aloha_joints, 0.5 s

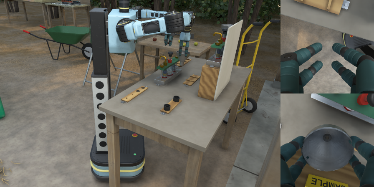R joints 108 29 -99 102 105 -87 -6, 439 -69 1064, 0 -1 -100, 22 98 -1, 71, tips 19 -43 130, 19 44 131, -19 45 132, -19 -42 131. L joints 91 83 -90 117 -89 91 -75, 403 361 1009, 0 0 -100, -32 -95 0, 16, tips 18 16 131, 19 -16 131, -19 -16 131, -19 16 131. Torso joints 734. Base. Camera 117 -1476 1481, 3 89 -46, 100 -2 3
[1.594, 1.451, -1.569, 2.036, -1.556, 1.591, -1.308, 0.14, 0.018, 0.016, 0.131, 0.019, -0.016, 0.131, -0.019, -0.016, 0.131, -0.019, 0.016, 0.131, 1.879, 0.513, -1.725, 1.786, 1.827, -1.525, -0.106, 0.63, 0.019, -0.043, 0.130, 0.019, 0.044, 0.131, -0.019, 0.045, 0.132, -0.019, -0.042, 0.131, 0.734, 0.000, 0.000, 0.000]

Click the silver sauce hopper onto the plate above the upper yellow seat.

[1.596, 1.451, -1.568, 2.038, -1.554, 1.592, -1.306, 0.14, 0.018, 0.016, 0.131, 0.019, -0.015, 0.131, -0.019, -0.017, 0.131, -0.019, 0.016, 0.131, 1.853, 0.043, -1.624, 1.437, 1.845, -1.565, -0.488, 0.50, 0.018, -0.007, 0.122, 0.019, -0.013, 0.109, -0.019, -0.011, 0.112, -0.019, 0.012, 0.110, 0.734, 0.000, 0.000, 0.000]
